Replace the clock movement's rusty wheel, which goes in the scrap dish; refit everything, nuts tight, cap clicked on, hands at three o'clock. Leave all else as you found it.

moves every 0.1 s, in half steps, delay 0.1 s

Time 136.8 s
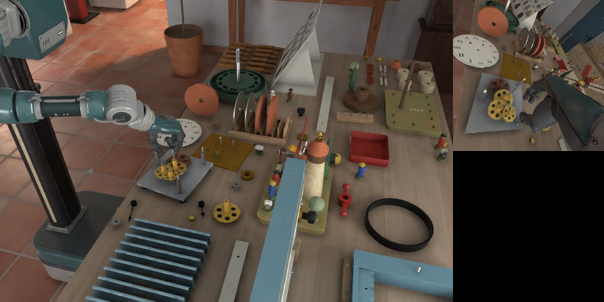C538 R460671462500600500575500566025t515527624i524567625m507567625r490541566l478539560e363608432

R497554503e506516505
R497532503
R499514502
hold
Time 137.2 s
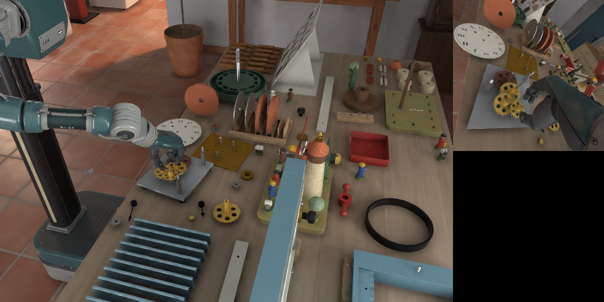C538 R460678462500600500575500566025t515527624i524567625m507567625r490541566l478539559e364610432

hold
R501510506
R499524507t500502500i500498500m500498500
R499532507t500504500i500496500m500496500
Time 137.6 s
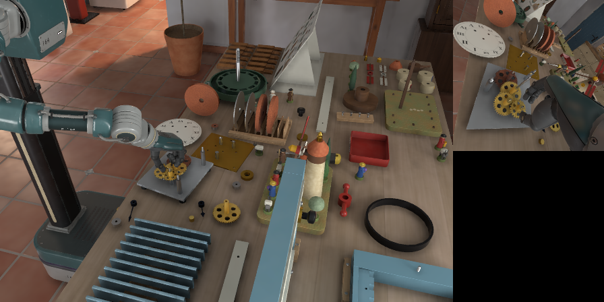C538 R460680463500600500575500566024t515527624i524567625m507567625r490541566l478539559e365612433

R499528504m500496500
R499516502t500504500i500496500m500496500
Rt500503500i500496500m500496500
R497498503t500503500i500496500m500496500
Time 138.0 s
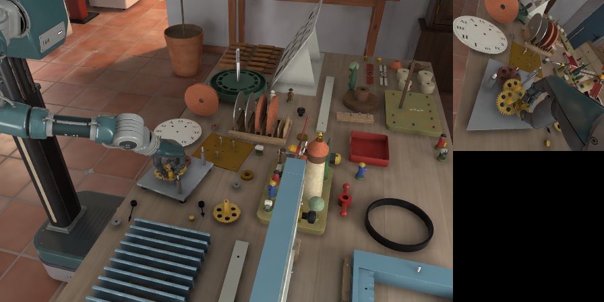C538 R460684463500600500575500566013t515533624i524561625m507561625r490541566l478539559e365613433

Rt500503500i500496500m500495500
Rt500503500i500496500m500495500
Rt500503500i500496500m500495500
Rt500499500i500495500m499500500
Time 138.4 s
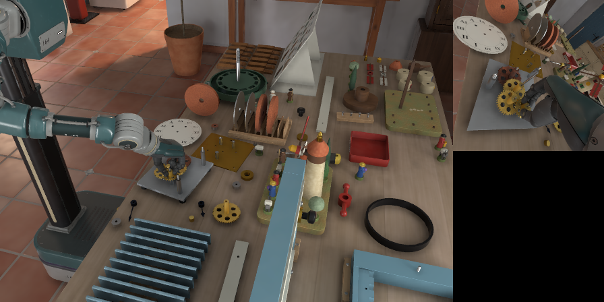C538 R460684463500600500575500566007t515534624i524557625m507557626r490541566l478539559e365613433

Ri500495500m500501500
Rt500503499i499500499m500498499
Rt500508498i499498498m500495498r500500498l501500499
Rt501509498r500500497l501500497
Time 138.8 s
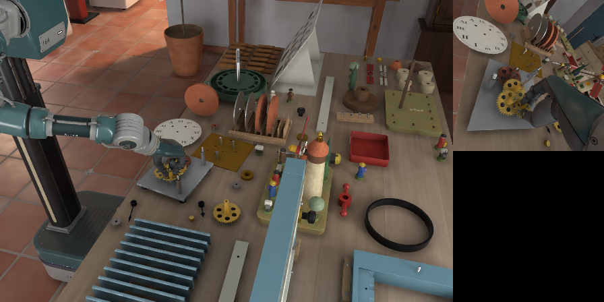C538 R460684463500600500575500566006t515534624i524555625m506556625r490541566l478539559e365613433

Rt500507498i499497499r500500497
Rr500500497l501500497
R499496504r500500497
R500480503r500500497l500500498
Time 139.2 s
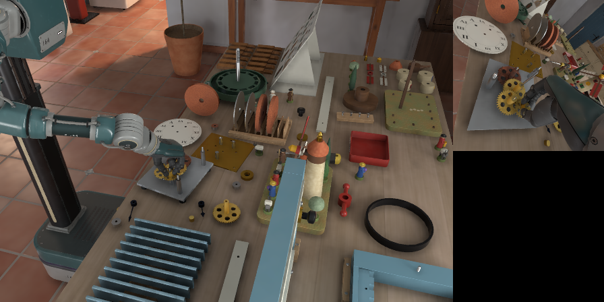C538 R460684463500600500575500566006t515535624i524555625m506556625r490540562l479539555e365613433

R499462502
R497442503r500500497l500501498
R500426503
R500420503e495468493
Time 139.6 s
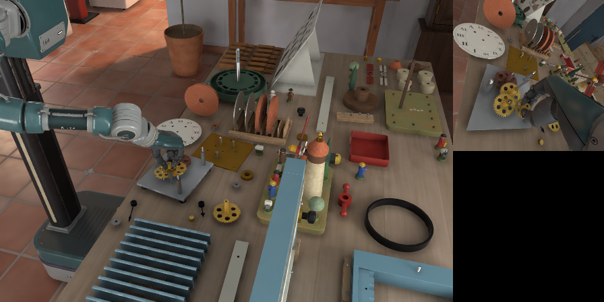C538 R460673463501600500575499566006t515535624i524555625m506556625r490540559l479540553e364609432

R501426493t500508498i499496499m500495498r500501499l500501499e497470495
R508452465t500509498r500501498l500501499e506484499
R517480431l500501499
R522510410t500509497r499501498l500501499
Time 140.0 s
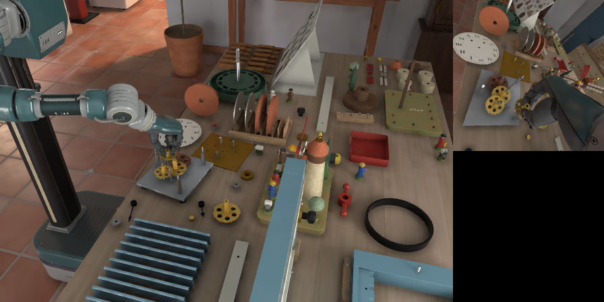C538 R462663455500600500575500566005t515535624i523555625m507556625r490541557l478541552e364605432

R523532402m499494497
R518560421r500501499
R509582451
R502586478497500500500
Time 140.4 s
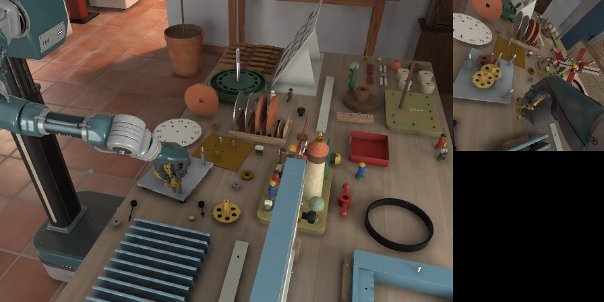C538 R466675438500600501575499566005t515536624i523555625m506556625r490542556l478542551e371612435

R499574494e520530516
R497552503
R497534503
R499524504
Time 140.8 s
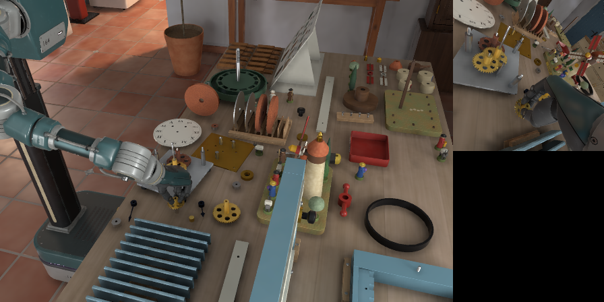C538 R467689437500600500575500566005t515536624i523555625m506556625r490542556l478542551e374617438

R499518504t500507498i500497499m500496498
R497510503t500502500i500499500m500499500
Rt500499500i500501500m500501500
Rt500499500i500502500
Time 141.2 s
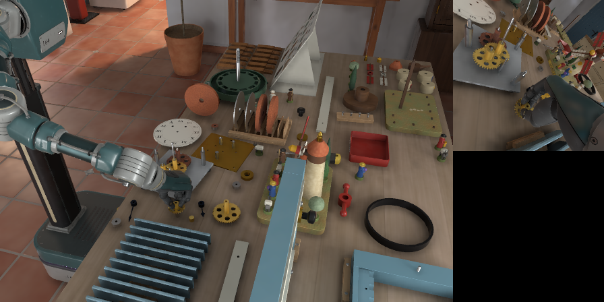C538 R467691437500600500575500566007t515534624i524556625m506556625r490542556l478542551e374619438

Rt500498500i500502500m500502500
Rt500498500i500503500m500503500
Rt500495500i500507500m500507500r500499501l500499501
Rt500494500i500509500m500508500r500497503l500500503
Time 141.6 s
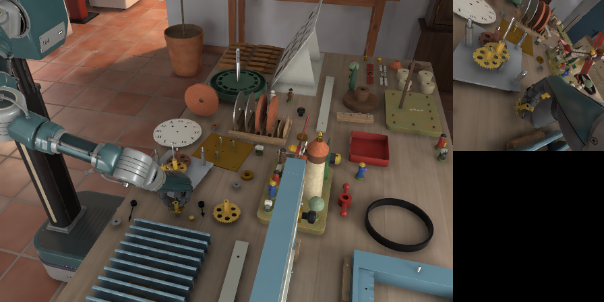C538 R467691437500600500575500566014t515531624i524560625m506560625r490542556l478542551e374619438

Rr500499506l500499504
Rr500499505
Rl501498504
Rm500501500r500500502
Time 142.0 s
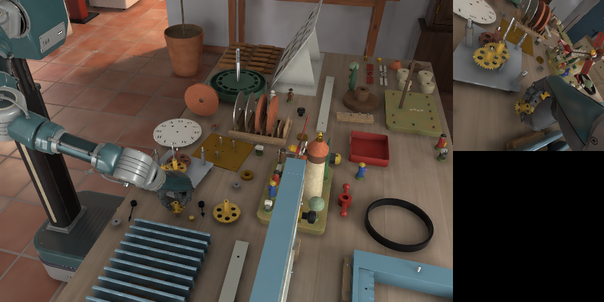C538 R467691437500600500575500566025t515527624i524567625m506566625r490540562l479540557e374619438

Rr500500502l501499503
Rr500500502l500500502
Rr500500502
Rl500500501
Rr500500501
R497496503
R497480503
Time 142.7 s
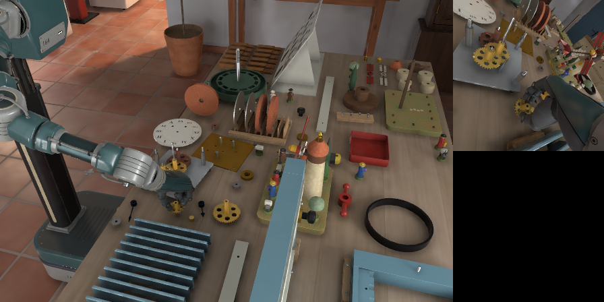C538 R467691437500600500575500566025t515527624i524567625m506567625r490540566l479539560e374619438

R499462504
R496444507500502500500
R494436513500508500500
R487436531500520500500e462462477
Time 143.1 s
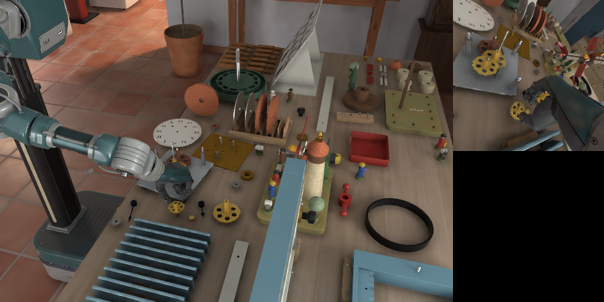C538 R466680438500600500577500564025t515527624i524567625m506567625r490540566l479539560e371614435

R481444549500532500500e452456474
R475462562500540500500e451466478
R473480568500546500500e459476484
R473488571500548500500e468480489
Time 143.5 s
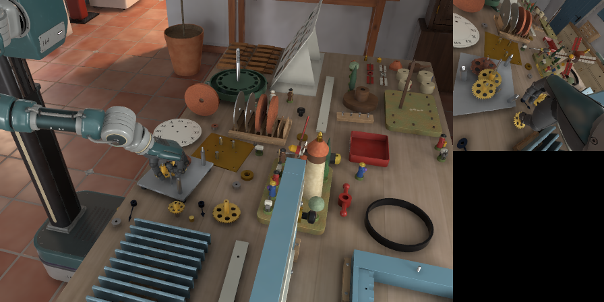C538 R461672450500600499592501540025t515527624i524567625m506567625r490540566l479539560e360606431

R473490574502548501500
R473490574502548501500e487502497
R474494569500546500500e494520501
R480512553500538497500e497532503
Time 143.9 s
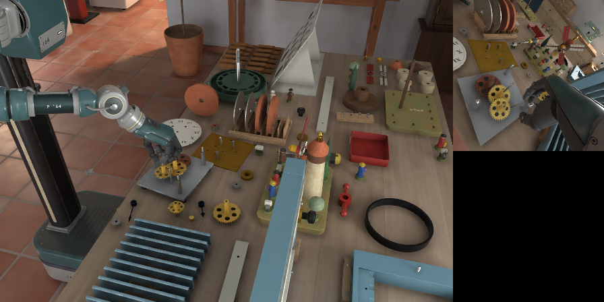C538 R456670465499600500600501506025t515527624i524567625m506567625r490540566l479539560e357606430

R485532537501526498500
R492536519500514500500
R498530509
R499518502
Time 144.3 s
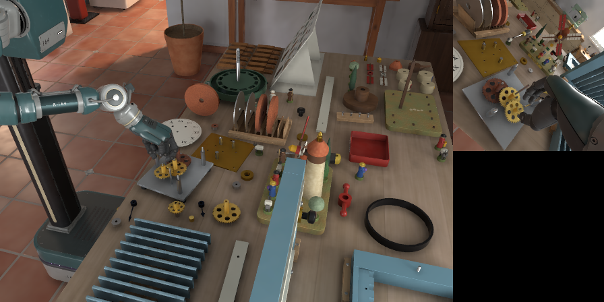C538 R454677470500600500600500494025t515527624i524567625m506567625r490540566l479539560e358611431

hold
hold
hold
R497512503
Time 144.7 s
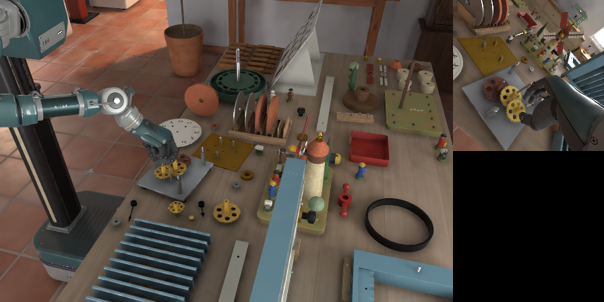C538 R454678469500600500600500494025t515527624i524567625m506567625r490540566l479539560e358611431

R497528503t500503500i500497500m500497500
R499534502502500501500t500505500i500495500m500495500
R499530502t500505500i500495500m500495500
R497518503t500505500i500495500m500495500
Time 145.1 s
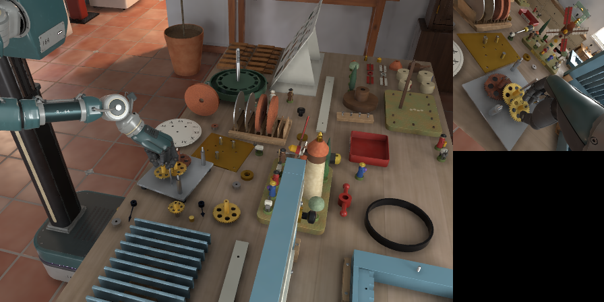C538 R454684469500600501600500493017t515531624i524562625m506563625r490540566l479539560e359614432

Rt500504500i500495500m500495500
Rt500504500i500495500m500495500
Rt500504500i500494500m500495500
Rt500505500i500494500m500497500
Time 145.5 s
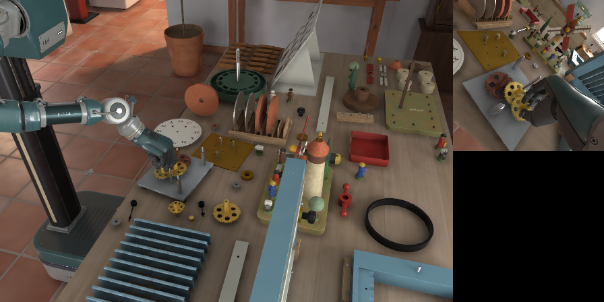C538 R454685469500600501600500494007t515535625i524557626m506557626r490540566l479539560e359614432

Rt500500499m500500499
Rt500505498i499498499m500497498
Rt501510497i498497498m500494498r500500498l500500497
Rt501509498i499498498m500495498r500500497l501500497
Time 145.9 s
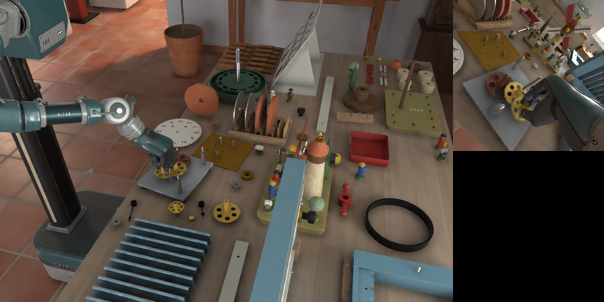C538 R454685469500600501600500494005t515535624i524555626m506557625r490540565l479539559e359614432

Rt501508498i499497498
Rr500500497l501501498
Rr500500497l500500498
Rl500500498
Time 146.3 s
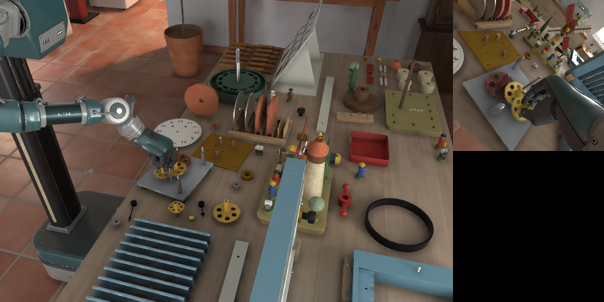C538 R454685469500600501600500494005t515536624i524556625m506557625r491540561l479540555e359614432

R500496503r500501497l500500498
R500482503
R499462502
R499442502r499501499l500501499
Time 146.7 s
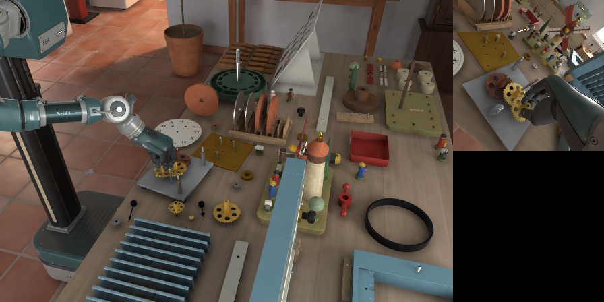C538 R454680469500600500600500494005t515536624i524555625m506557625r491541559l479540553e358613431

R497428503
R494422498
R491422492t501509497i499496499r500501499l500501499
R488424490t501510497i499495499m500495498r500501498e481470492
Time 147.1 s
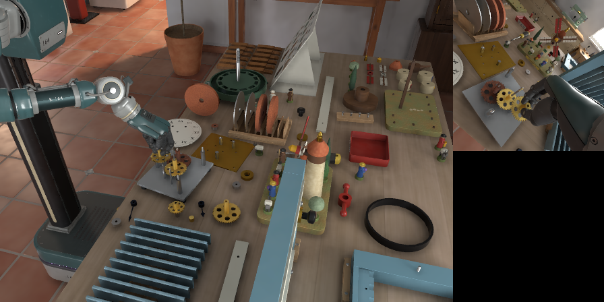C538 R453665468500600500600500494005t515536624i524556625m506557625r490542558l478541553e356607430

R486436483l500501499e478468492
R486486460r500501499l500500499
R487542437i499495498
R485574423
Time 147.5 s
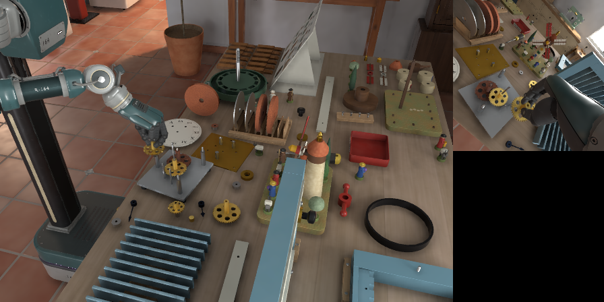C538 R450662460500600500600500494005t515536624i524555626m507557626r490543556l478542551e350604428

R485580420
R485574430
R489564444
R493556468
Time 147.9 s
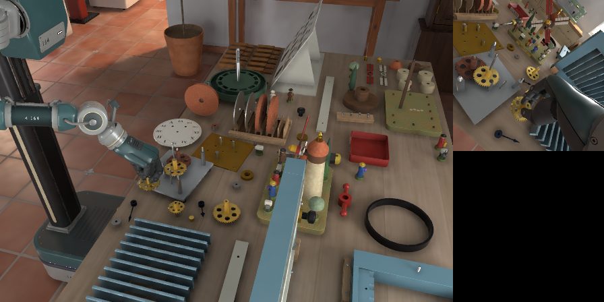C538 R448679444500600501600501494005t515536624i524555625m507557626r490543556l478542551e345607428

R495552488
R498540499
R499530502
R499524504
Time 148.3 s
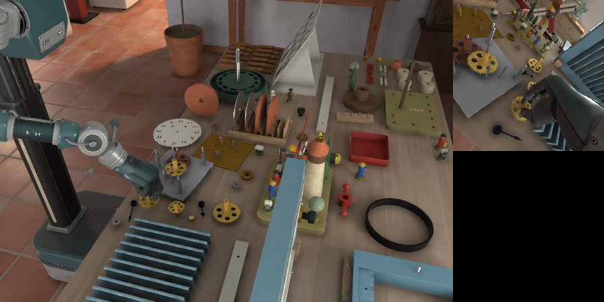C538 R447688442500600501600500494005t515536624i524555625m507557626r490543556l478542551e347610429

R497520503t501507498i499497499m499495498
Rt500502499i500499499m500498499
R499502502t500499500i500501500m500501500
Rt500499500i500501500m500502500
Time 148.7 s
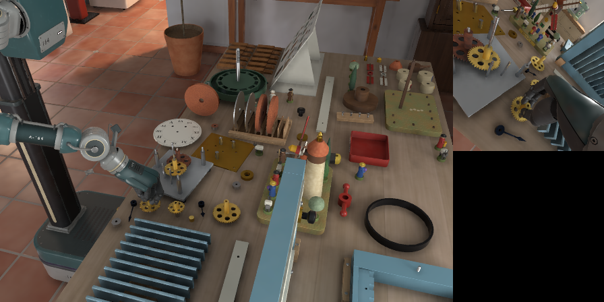C538 R447691442500600501600500494007t515535624i524556625m506557626r490543556l478542551e348611429

Rt500499500i500502500m500502500
Rt500498500i500503500m500503500
Rt500494500i500507500m500506500r500499501l500499501
Rt500492500i500509500m500508500r500498504l500500503
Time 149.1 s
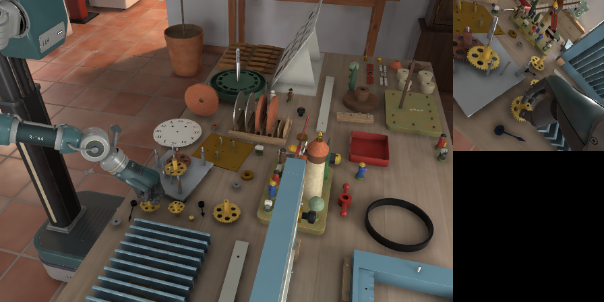C538 R447691442500600501600500494016t515531625i524561625m506563626r490542557l478541552e348611429

Rt500495500r500499503l500499503
Rr500499507l501497504
Rl501498504
Rl501499503
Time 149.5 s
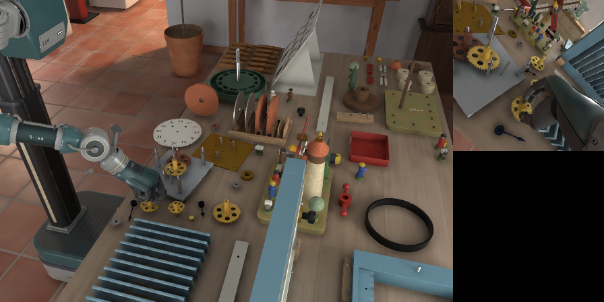C538 R447691442500600501600500494025t515527624i524567625m506567626r490540563l478539556e348611429

Rr500500502
Rr500500502l501500502
Rl500500502
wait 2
R497480503
R499460504
